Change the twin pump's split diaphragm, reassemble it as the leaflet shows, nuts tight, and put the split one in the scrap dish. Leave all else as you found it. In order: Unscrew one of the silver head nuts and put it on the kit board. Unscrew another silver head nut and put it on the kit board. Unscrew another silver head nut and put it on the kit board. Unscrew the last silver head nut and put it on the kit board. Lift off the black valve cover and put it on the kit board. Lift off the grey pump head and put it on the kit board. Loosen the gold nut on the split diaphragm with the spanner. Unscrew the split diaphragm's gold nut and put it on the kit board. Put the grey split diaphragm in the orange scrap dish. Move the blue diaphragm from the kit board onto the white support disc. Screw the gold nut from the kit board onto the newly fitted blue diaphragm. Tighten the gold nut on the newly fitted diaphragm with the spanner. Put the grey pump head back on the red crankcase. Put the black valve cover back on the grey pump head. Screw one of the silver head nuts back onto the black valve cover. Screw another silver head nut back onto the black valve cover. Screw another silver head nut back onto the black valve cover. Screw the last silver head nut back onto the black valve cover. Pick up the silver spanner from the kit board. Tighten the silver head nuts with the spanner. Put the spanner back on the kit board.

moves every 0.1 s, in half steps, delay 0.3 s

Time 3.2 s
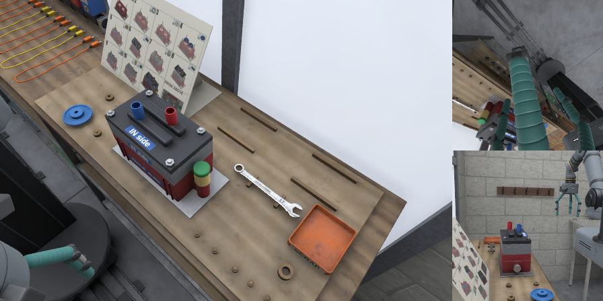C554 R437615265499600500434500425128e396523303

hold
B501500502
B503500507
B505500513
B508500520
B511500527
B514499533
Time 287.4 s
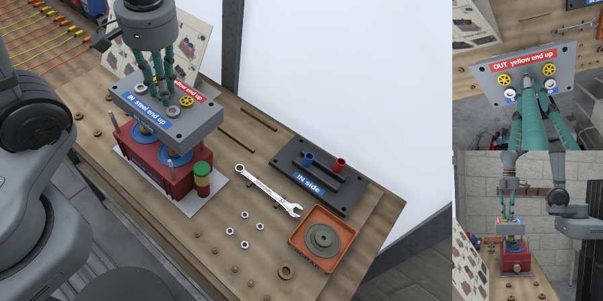C554 R465610371500600500598500481029e424512334

R474496478
R483500485
R494504495
R498506499
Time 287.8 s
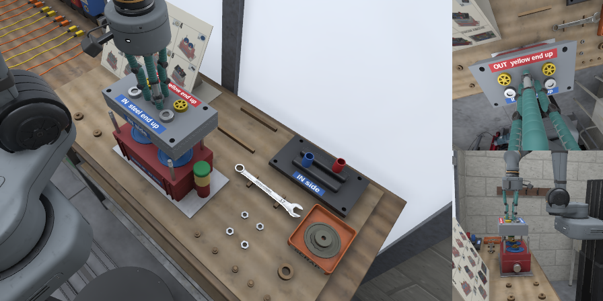C554 R461611367501600500598499480029e420512331

R498504499
R498502499
R498500499
hold
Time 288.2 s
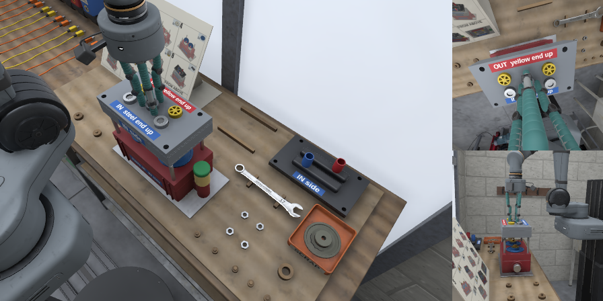C554 R459613366500600500598500480029e419512331

hold
hold
hold
R500504497
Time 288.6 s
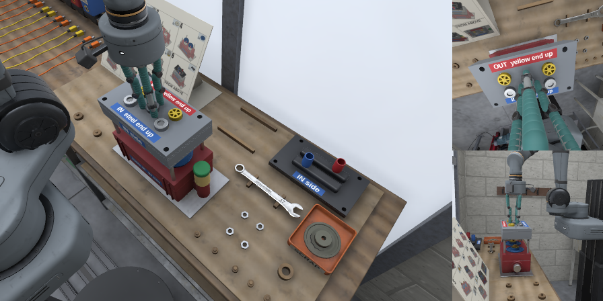C554 R459615366500600500598500480029e420512331

R498514499
R498518499
R500516500
R500516500
R498516499
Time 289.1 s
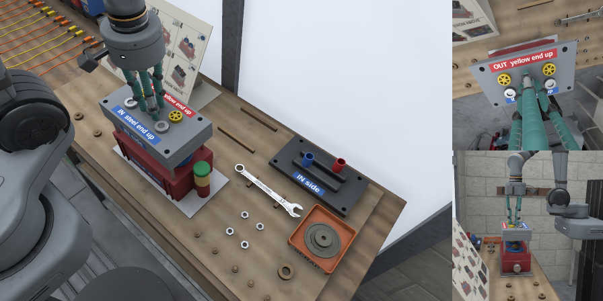C554 R459617365500600500598500480029e421512332

R498516499
R500516497
R500516497
R498516499
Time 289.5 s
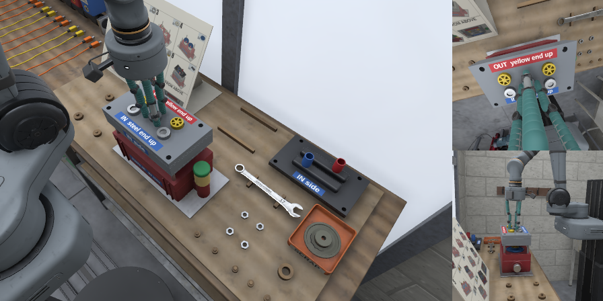C554 R459623366500600500598500480029e423512335

R498516499e507506519
R498514499e505506518
R500510500e507504514
R500506497e502506510
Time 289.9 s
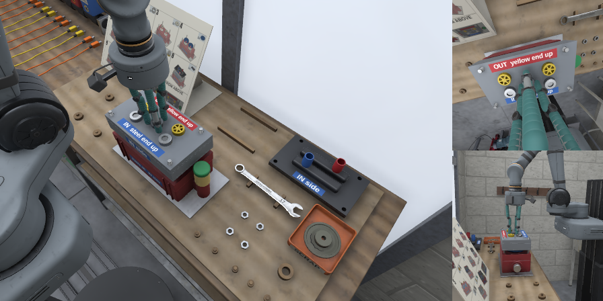C554 R459628366500600500598500480029e427513338

R500500497
hold
hold
R498500499500500500514
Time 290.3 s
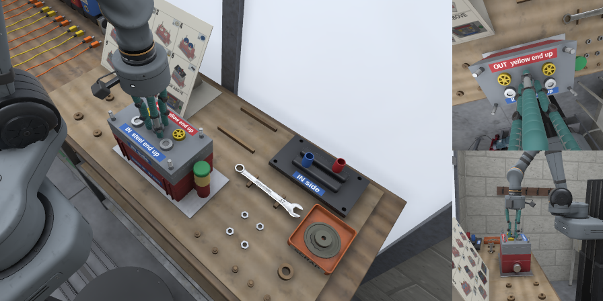C554 R459632366500600500598500480029e428514342

R500498500
hold
hold
R498500499
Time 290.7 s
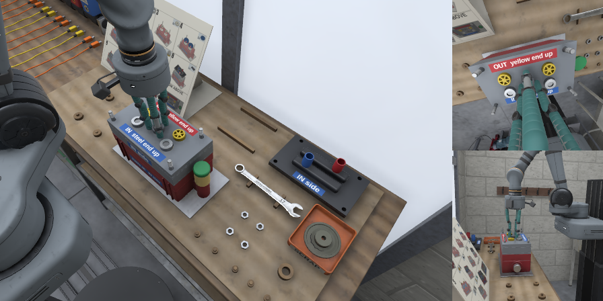C554 R459632365500600500598500480031e428514342

hold
hold
hold
R500480500
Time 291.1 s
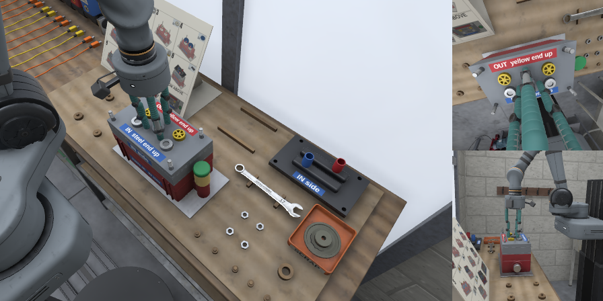C554 R459632365500600500598500480043e428514341

R503462500500504500507
R518456497501520498500
R539460495500540500517
R570472493500558500500
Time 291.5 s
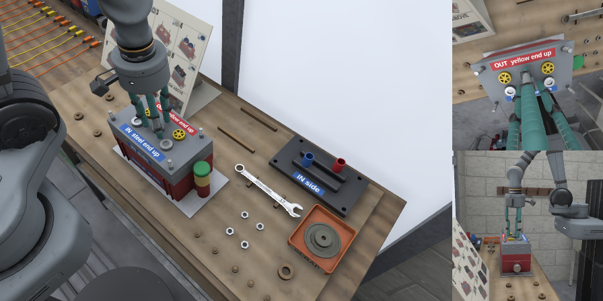C554 R459629365500600500598500479043e427513340

R596486491500566500514
R606496489502566501500
R606504489502558501512
R607508488500554500500
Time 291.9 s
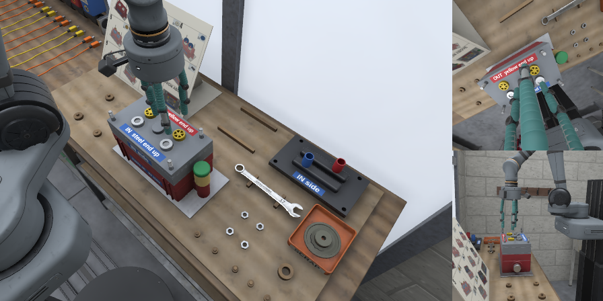C554 R470622364501600500585499448061e427513338

R604512488500552497510
R604518488500550497500
R606520489501550498510
R604522491501548498500
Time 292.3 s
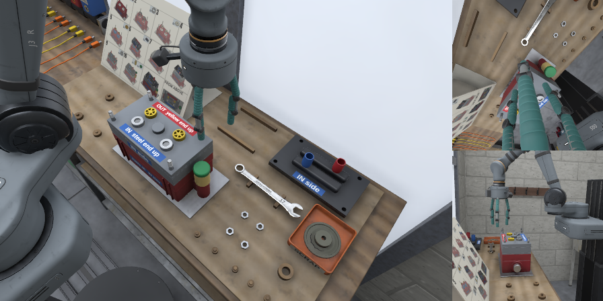C554 R493623361499600500554500416076e446517341

R603524489500548497511
R601528491501548496500
R600530492503548497512
R600534489503550497500
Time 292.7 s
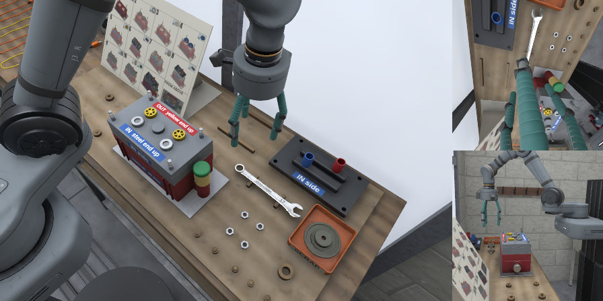C554 R517627359499600499519499402090e466524342

R600538489501552496513
R599542491500556497500
R593546494501558498512
R578552494503556497500
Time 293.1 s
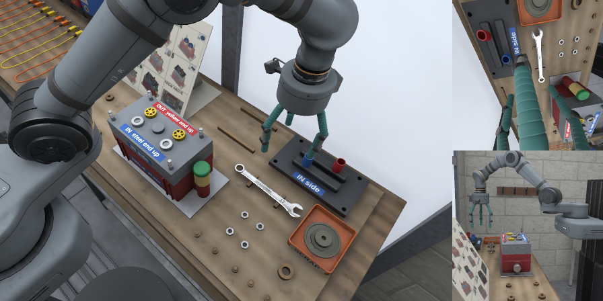C554 R538634356499600499480499402105e484536341

R561554495503550497500
R538546499501530496500
R517534502
R505518504
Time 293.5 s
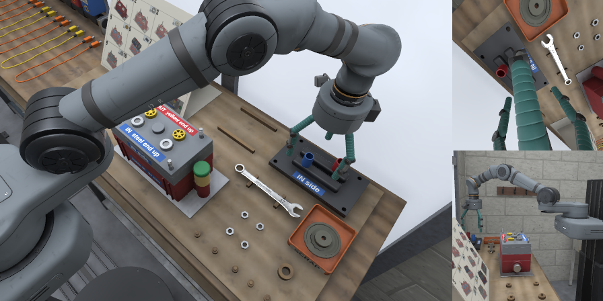C554 R557645354499600499440499420119e501553339

R500506503501500498500
R499500502
hold
hold
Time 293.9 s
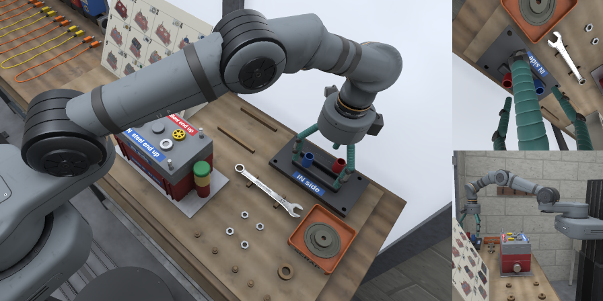C554 R560651354500600500434500425119e506560339

hold
hold
hold
R500516500
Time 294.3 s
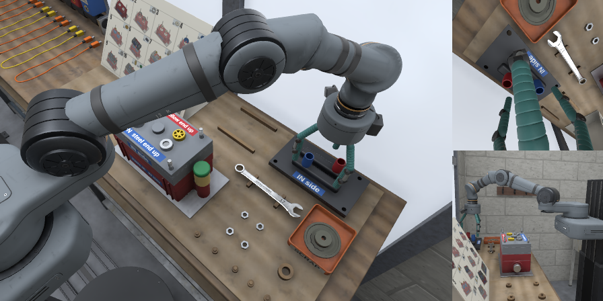C554 R560651354500600500434500425119e506560339

R502532501
R502540501
R502540501
R500534500
R500526500
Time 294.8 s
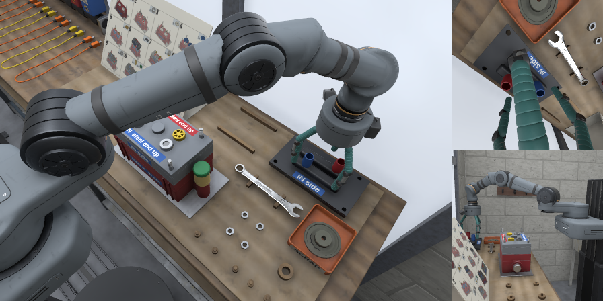C554 R560655354500600500434500425119e506562339

R500514500
Re497510503
hold
hold
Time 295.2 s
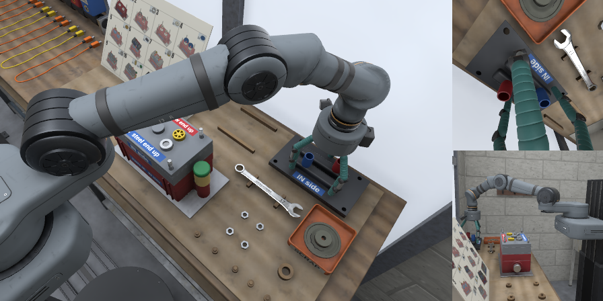C554 R560662354500600500434500425119e507567340

hold
R501500498500500500460
R500500500500500500460
R500500500500500500460
